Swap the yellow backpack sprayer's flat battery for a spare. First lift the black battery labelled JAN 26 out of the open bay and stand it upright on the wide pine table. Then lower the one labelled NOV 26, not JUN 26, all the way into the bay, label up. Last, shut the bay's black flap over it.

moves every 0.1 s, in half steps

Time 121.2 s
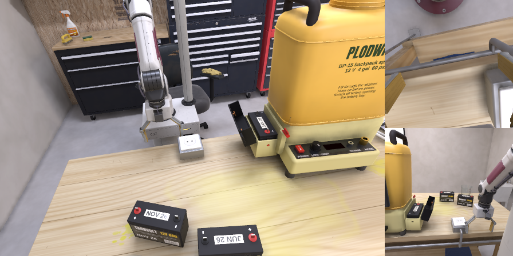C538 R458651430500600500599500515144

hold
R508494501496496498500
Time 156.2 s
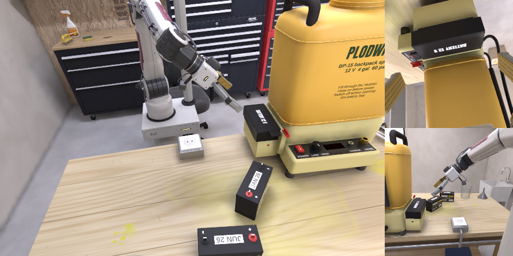C538 R530594412570571506491500600144

hold
hold
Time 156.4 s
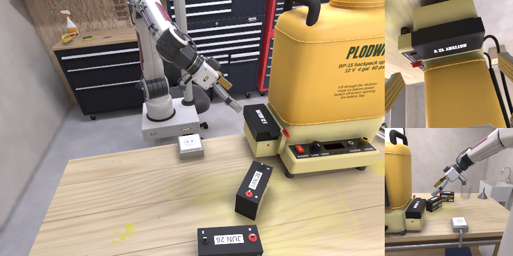C538 R530594412571571506491500600144

hold
hold
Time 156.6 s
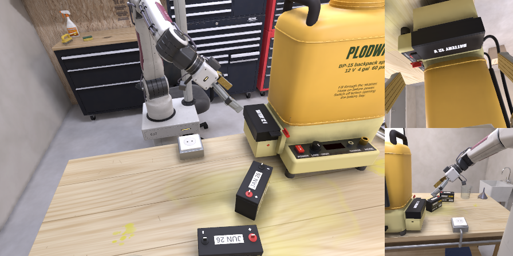C538 R530594412571571506491500600144

hold
hold
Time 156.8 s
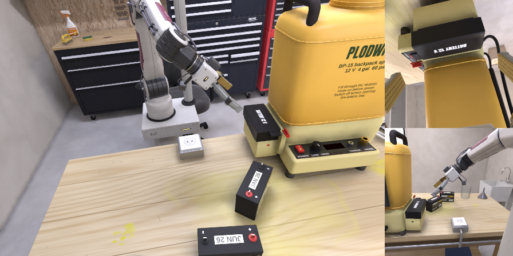C538 R530595412571571506491500600144

hold
hold
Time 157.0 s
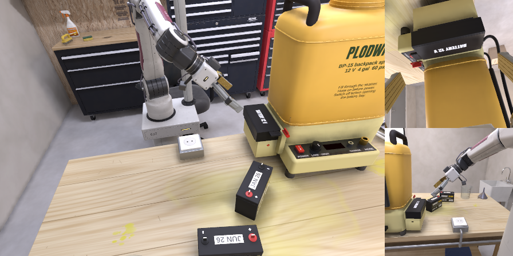C538 R530595412571571506491500600144

done
